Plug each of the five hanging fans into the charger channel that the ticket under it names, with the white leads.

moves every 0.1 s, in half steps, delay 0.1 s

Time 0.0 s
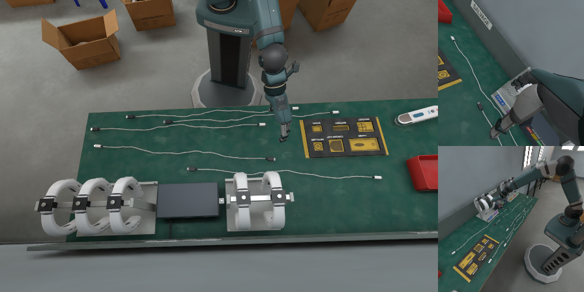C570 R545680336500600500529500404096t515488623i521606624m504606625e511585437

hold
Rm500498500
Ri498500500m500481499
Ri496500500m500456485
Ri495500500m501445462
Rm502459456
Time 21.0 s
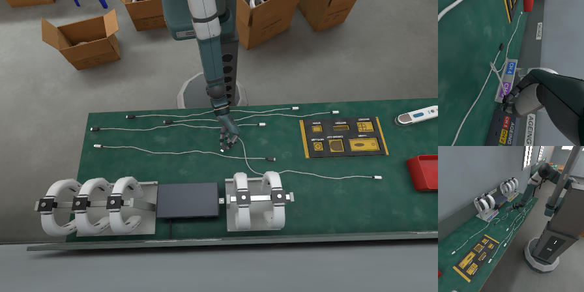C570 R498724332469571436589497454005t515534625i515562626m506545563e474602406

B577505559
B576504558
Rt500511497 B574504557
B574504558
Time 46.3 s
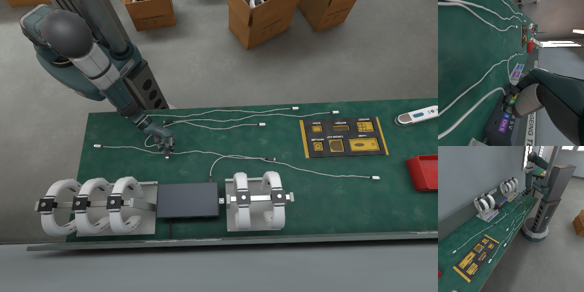C570 R438724325505571430600498505005t515534624i515562626m507545563e411596354

hold
hold
R538502488500496500500 B500500500
R576504476502494499500
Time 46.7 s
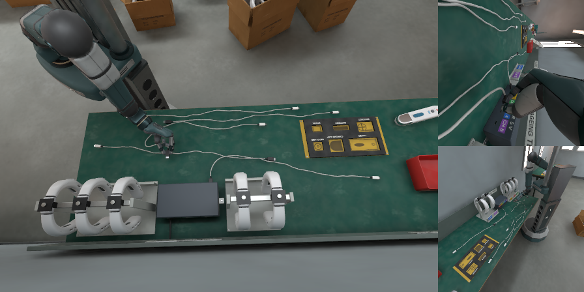C570 R441724324506571430600498506005t515534624i515561626m507545563e412596355

R594506471502494499500t501512496i502488496
R592506471502494499500t501514496i503486496
R592506471503494501500t501516495i503484495
R589508470503494501500t501518494i502483494
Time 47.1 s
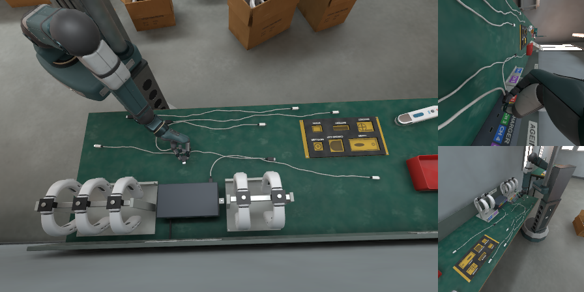C570 R460726318509572431599498511004t515534624i516561626m507545563e415599357

R573518467502498499500t502519493i503480492
R550530466t502521492i503479491
R527536464499504498500i504479492
R510538465500504500500
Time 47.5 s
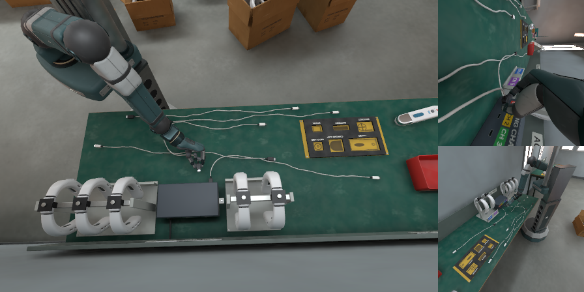C570 R471731310509572432599498510004t514534624i516561626m507545563e418607355

R503532470500504500500i503479492
R502526472500504500500t503514496i500485495
R501516475499504498500t504509498i499489497
R500508481t504510497
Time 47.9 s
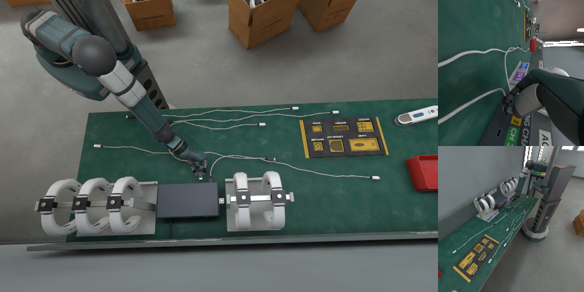C570 R472737303506572431600498507004t514534624i515561626m507545563e418613352

R501500489500502500500i501489497
hold
hold
hold
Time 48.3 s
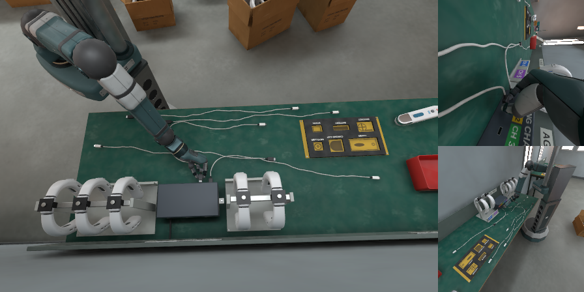C570 R472737302506573431600498507005t516534624i515562626m507545563e418614351

R499500498498500501500
R498500494
R500500492497498503500
R500500492
R500500492
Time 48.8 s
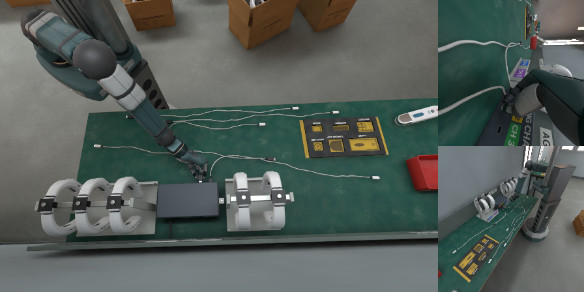C570 R472737301506571430600499508005t516534624i515562626m507545563e417614351

R500500494
R500500494500500500500
R498498494498500501500
R498498494t500511497
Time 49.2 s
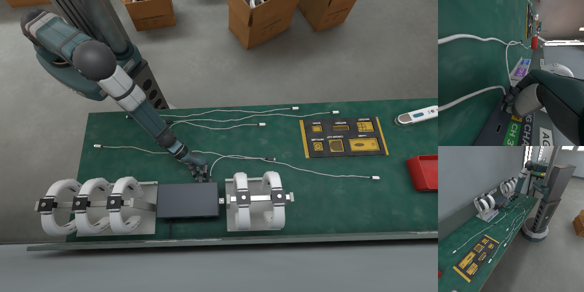C570 R472737299505571430600500507005t516534624i515562626m507545563e417614350

R500500494
Ri502488496
Rt500513496i502486496
Rt501516495i503484495
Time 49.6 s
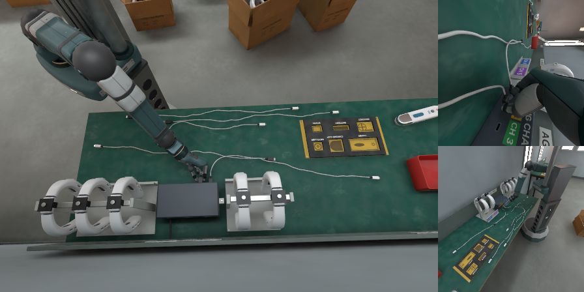C570 R472737299505571430600500507005t516534625i515561626m507545563e417615350

Rt501518494i503483494
Rt501523491i504477491
R500500494t503533484i506466483m500500501
R501500491t504537481i508463480
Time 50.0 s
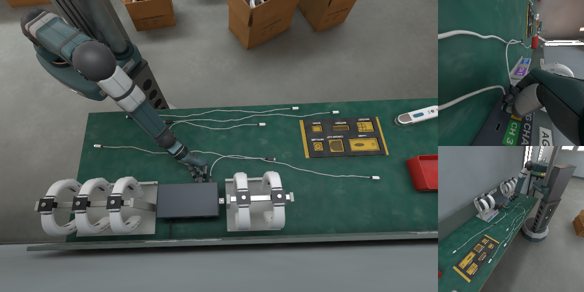C570 R472737299505571430600500507004t516534624i516561626m507545563e417615350

R501500489500502500500
R502500487m500500499
R502502485i508462479
R499502484
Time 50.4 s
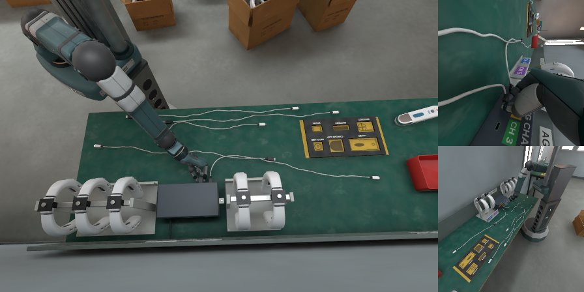C570 R472737298505571430600500507002t518536624i515561626m507545563e417615350

R499502484500502500500
R500502481
R500504479503502503500
R500502481506502506500
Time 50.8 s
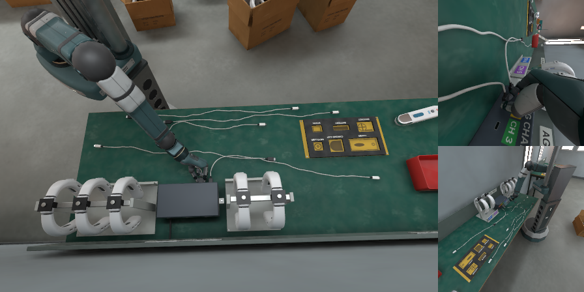C570 R472737297504571430600501506002t520537624i516562626m507545563e416615349

R500504487501502502500
R498502494494500494500
R498504494490500488500
R498504494490500488500
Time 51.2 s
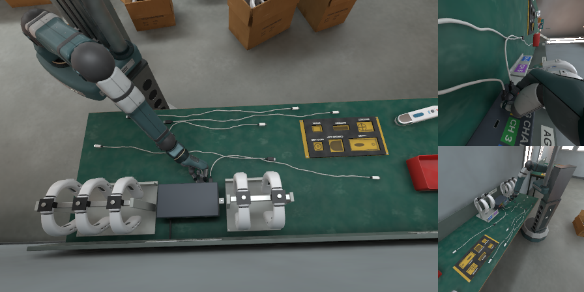C570 R472737296504571429600500506002t521537624i515562626m507545562e416616349

R498504492497500497500
R500502492504500505500
R500502492506500506500
R500502492
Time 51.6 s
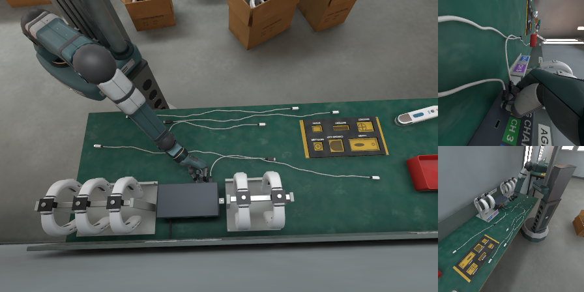C570 R472737296504570429600500506002t520537623i515562626m507545562e416615349

hold
hold
R499502496
R498502501t499526488i506469486
Rt500509497i502489497
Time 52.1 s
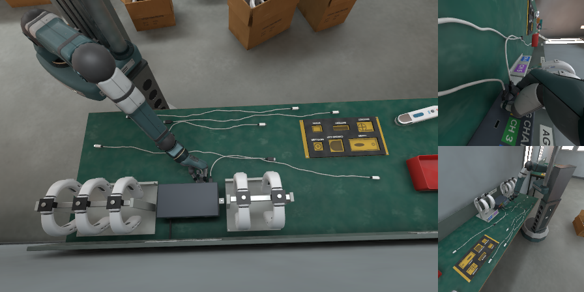C570 R472737296504571430600500506002t520537623i515562626m507545562e416615349

Rt500499500i500501500
Rt500497500i500503500
R500502500t500495500i499504499
R500500500t498493500i500502499m500499505
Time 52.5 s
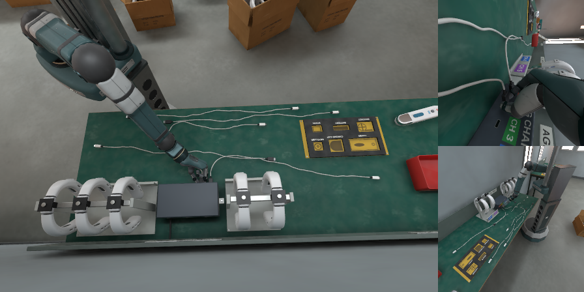C570 R472737296504571430600500506007t520534624i515566626m507545562e416615349

Rt496494501i500501499m500499504
Rt496497501i500499500m499499507
R501500502
R500502508498498501500
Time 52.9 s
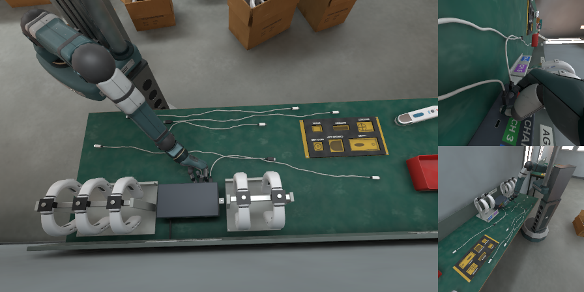C570 R472737296504571430600500506012t516528624i515567626m506543569e416615349

R500502515t499500500m500500502
R502502518497496499500m500500502
R503502518m500500502
R502504518500496500500m500500502
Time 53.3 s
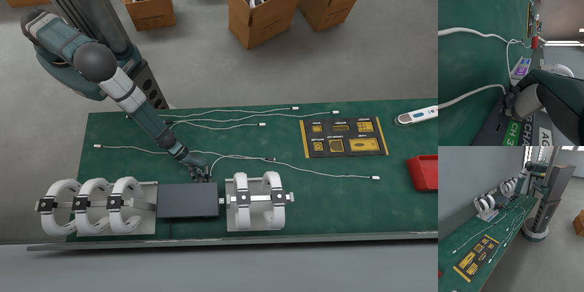C570 R473738299506570429600500508011t516529624i515566626m506543571e417615350

R501504516m500500502
R501502510500498500500
R501500504m500501502
hold
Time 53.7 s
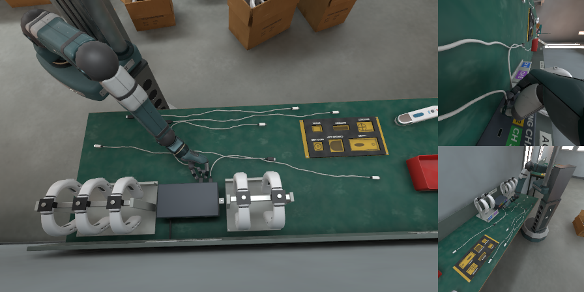C570 R473739302507570429600500510011t515529624i515566626m506543573e418616351

Rt500505500i501493500
hold
Rt500505500i501493500
Rt499501499i500497499
Rt501513496i502486495m500500498
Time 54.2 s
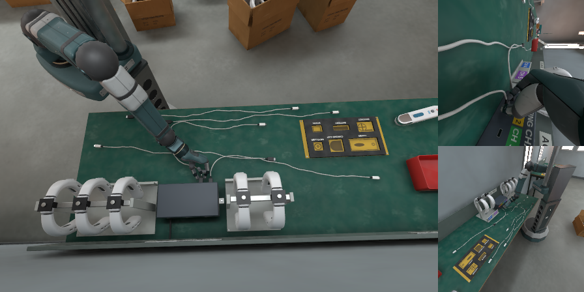C570 R473738302507570429600500510006t516532625i516561626m506544574e418615351

Rt502525490i504475489m500500497
Rt504534484i507468483m500500497
R496498499t504533484i505467482m500500497
Rt504534483i504467481m500500497
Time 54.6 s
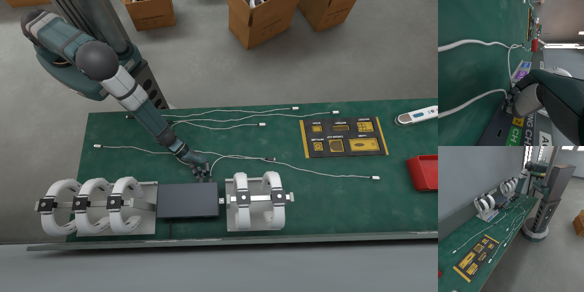C570 R473739302507570429600500510000t516536623i518557625m506544571e418615351

R495496497m500500497
Ri506469482m500500497
R497498490t502529486i505471484m500500497
R498498486499502498500t501526488i504474486m500500497
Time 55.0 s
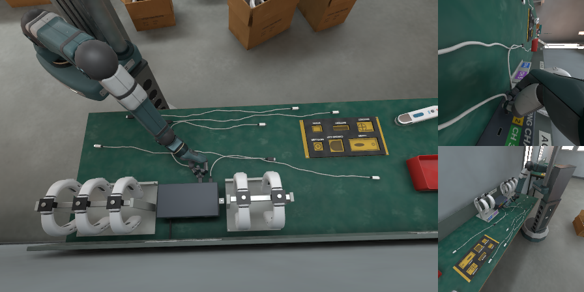C570 R472738302507570429600500510000t518538623i517554624m506544568e418615351

R497500482t501523491i504477489m500500497
R498502480498502501500t500518493i503481491m500500497
R499502475498502501500t499515495i502484494
R497502476t499511496i502487495m500501498
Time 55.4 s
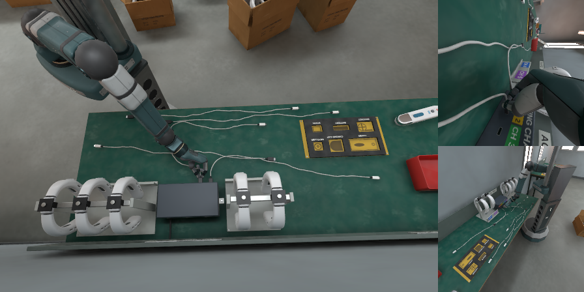C570 R472738301506570429600500509000t517539623i516555625m506544564e418615351

R496498474499504498500t499508498i502490497
R497500470t497505498i500492497
Rt497504499i500493498
Rt497502499i499494498m500500501
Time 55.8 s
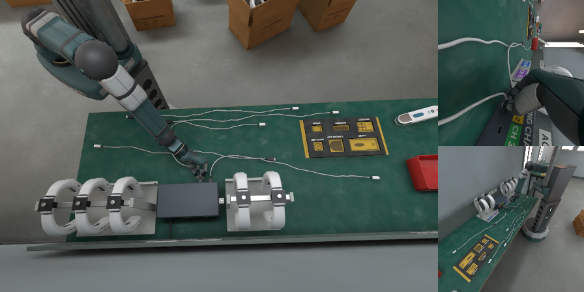C570 R472738301506570429600500509000t519539624i518555625m506545563e418615351

R499500475t497503499i500494498m500500502
R498500480
R499500484497500499500
R499500490t497504499i500492498
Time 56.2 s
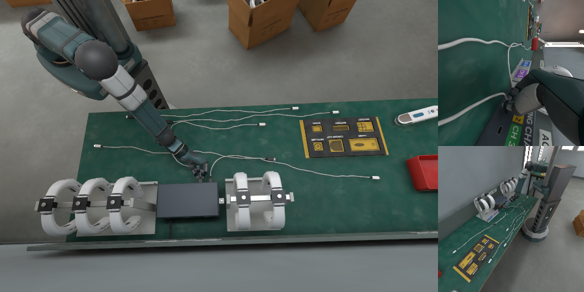C570 R472738301506570429600500509000t518539623i517555625m506545564e418615351

R501500496500500500500t498505499
R499498498500500500500m500500499
R499498496t498504499i501494498
R499498496t498503499m500499501
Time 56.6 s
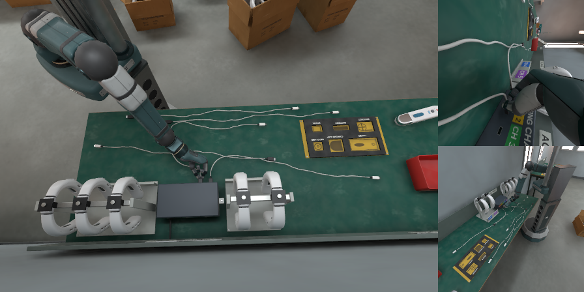C570 R472738301507570429600500509000t517539624i516555626m506545564e418615351

Rt498502499i500495499m500499502
Ri500496499m500499503
R499500498t498501500i500497499m500500504
Rm500500504
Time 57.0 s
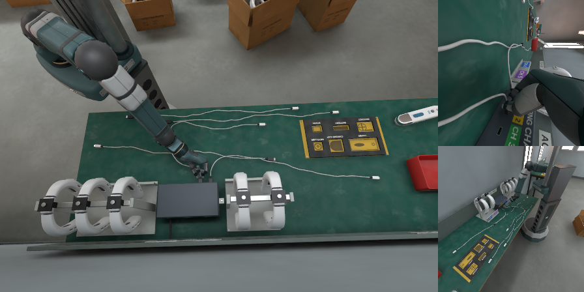C570 R472738302507570429600500509000t517537624i516555626m507544567e418615351

Rm500500502
R497500499t498500500i500499500m500500502
Rt498497500i499504500m500500504
R499500498t498495500i499506500m500500505
Ri499506499
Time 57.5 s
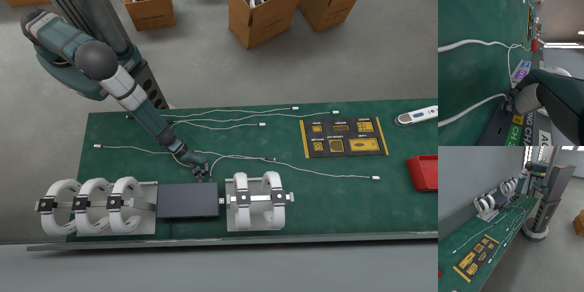C570 R472738302507570429600500509000t517536625i516557626m507544572e418615351

Rt498495500i499506500
Ri500502500
hold
R499498503
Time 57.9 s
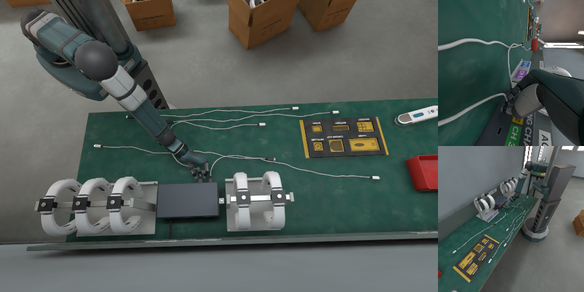C570 R472738301507570429600500509007t515531625i515562626m507544574e418615351

R497486511500498500500t500501500
R496474522500496500500
R497466530500496500500
R498466534500494500500t500495500i499506500
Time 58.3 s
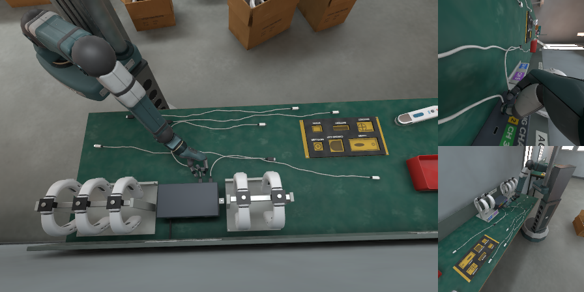C570 R472734304508570429599500511006t515531625i516562626m507544574e418612352

R497464543500494500500t500493500i499507500
R496464554500492500500
R493468565500490500500i500503500
R486472569500490500500
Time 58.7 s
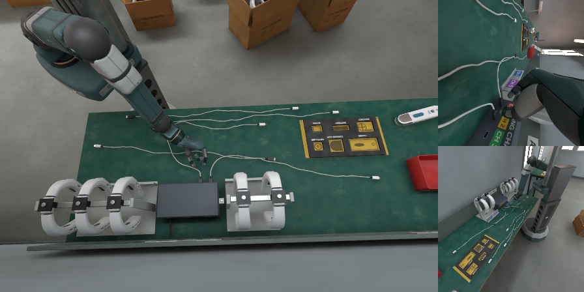C570 R471726316512569429599500517016t515525625i515568626m507544574e418602359

R461476562
R441482548500498500500
R456490526
hold
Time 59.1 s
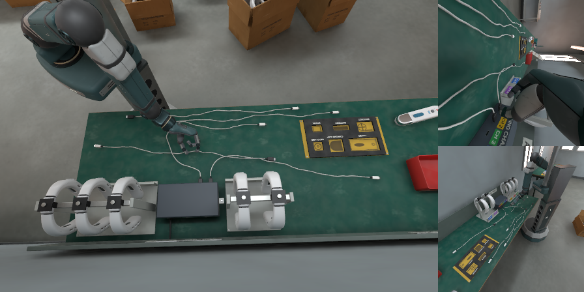C570 R462722327514569430598500520017t515525625i515569626m507544574e416596362

hold
hold
R498500501
B497500496
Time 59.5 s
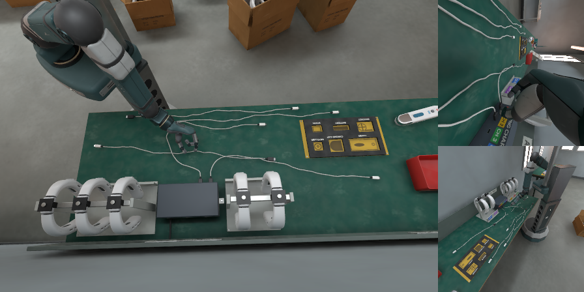C570 R462722327514570430598500520017t515525625i515569626m507544574e416596362

R500500500 B491500490
B484500481
B477501474
R500500500 B471501466
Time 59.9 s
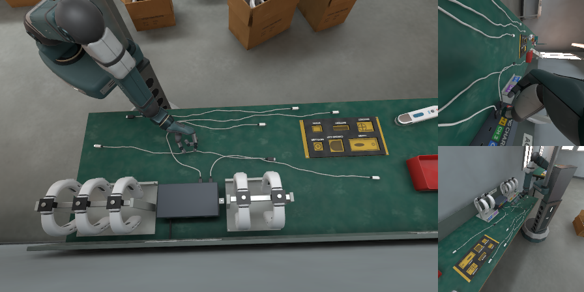C570 R461722327511570429599500515017t515525625i515569626m507544574e417596364

B465501461
R500500500 B459502454
B454502446
B449503441
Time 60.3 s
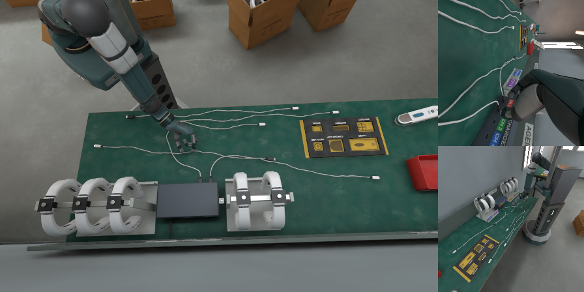C570 R459723327502570428600500503017t515525625i515569626m507544574e419596368

B444503437
R497500499 B439504431
B436504427
B433505423
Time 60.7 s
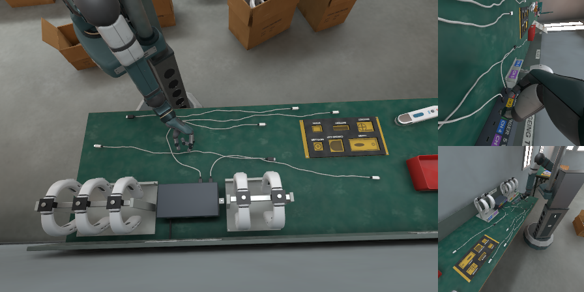C570 R455722328488569429599500484017t515525625i515569626m507544574e424596376

R500500500500500500500 B431505420
B429506418
B427506417
B425506416
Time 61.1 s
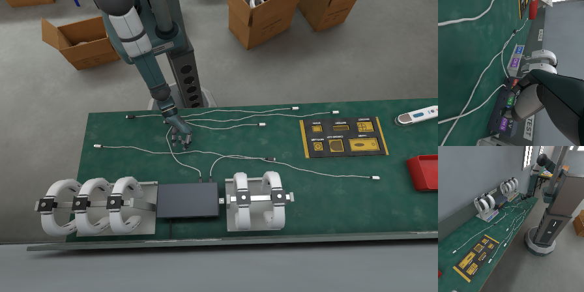C570 R450722332470569435591500458017t515525625i515569626m507544574e435596387

B425506416
B427506416
R497500499 B428506417
B429506419
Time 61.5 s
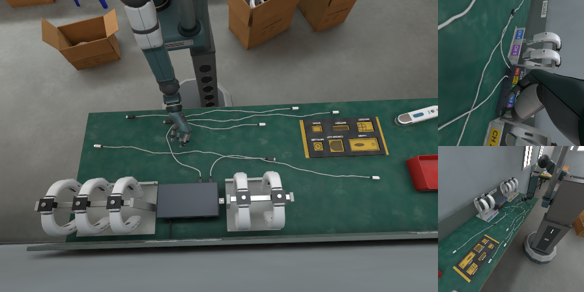C570 R447722336454569445577500436017t515525625i515569626m507544574e446596393

B431506422
B433506424
B436505428
B440505434
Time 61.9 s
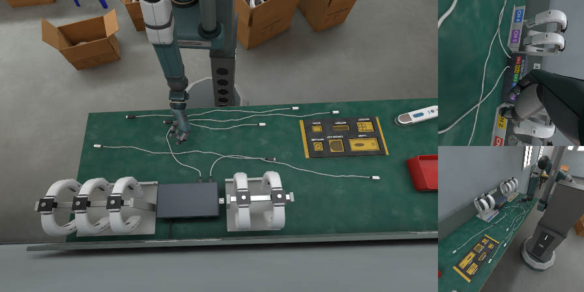C570 R445722340443569457560500420017t515525625i515569626m507544574e457596396

B444504438
R500500500 B449504444
B454503450
B460503457
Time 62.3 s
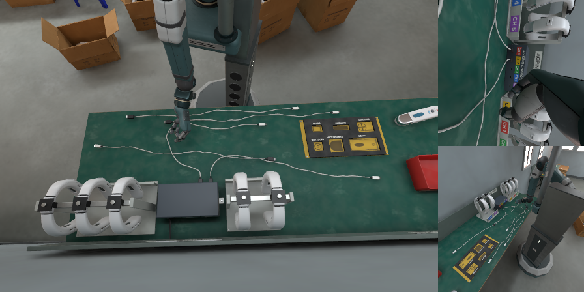C570 R445722343436569468545500411017t515525625i515569626m507544574e466596397

B466502465
R500500500 B472502472
B479501480
B485501488
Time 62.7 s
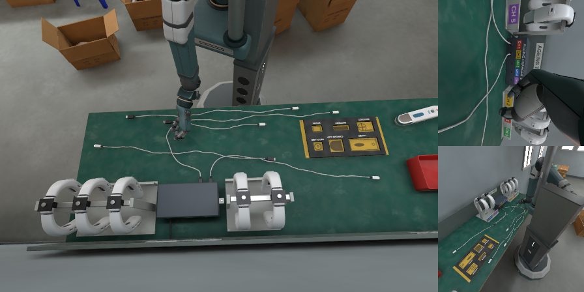C570 R445722345433569474536500407017t515525625i515569626m507544574e472596396

R500500500 B492501494
hold
hold
hold
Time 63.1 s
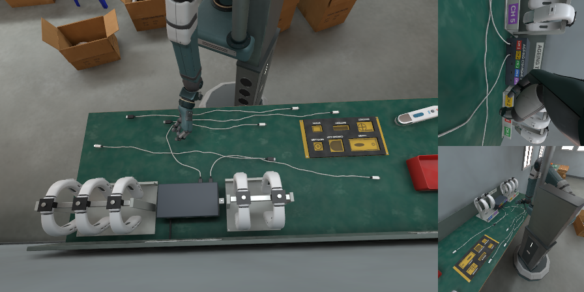C570 R446723345433570475535500406017t515525625i515569626m507544574e473596395

hold
hold
hold
hold
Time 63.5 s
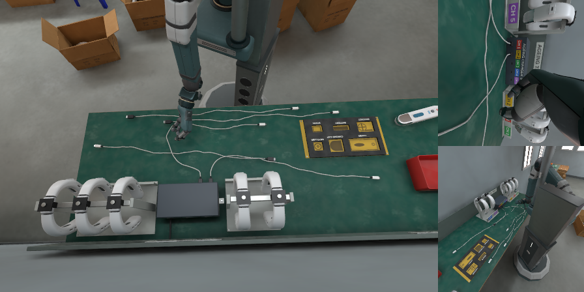C570 R445723345433570475535500406017t515525625i515569626m507544574e473596396

hold
R490506543500506500500t500499500i500501500 B500500500
R481514586500512500500
R474518606500516500500
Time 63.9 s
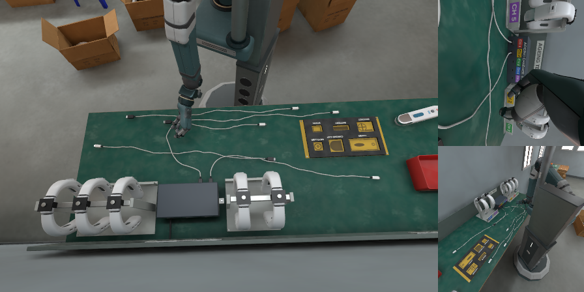C570 R444723351432570477532500405017t515525625i515569626m507544574e472596396

R475520600500516500500
R478534576500514500500
R479548548500510500500
R482556524500506500500
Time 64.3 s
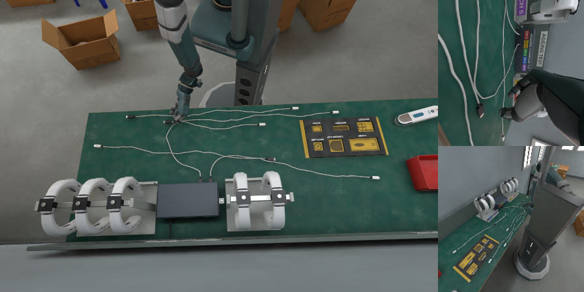C570 R439731370430570485521500402018t515524625i515569626m507544574e462604397

R488550508
R492530502
R498510501500500500500
hold
